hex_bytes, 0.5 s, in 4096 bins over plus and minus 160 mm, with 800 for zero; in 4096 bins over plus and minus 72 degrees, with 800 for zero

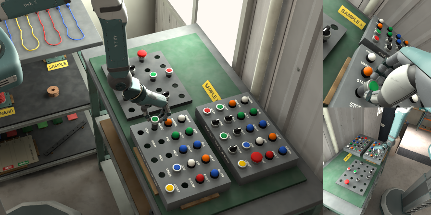R 2 1161 1065, -1 100 0, 99 1 16, 23, tips 15 28 124, 21 66 125, 4 66 125. Camera 1276, 2 72 69, 100 -2 0

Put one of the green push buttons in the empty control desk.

80C803944800800800EB8800800800800800800800800800
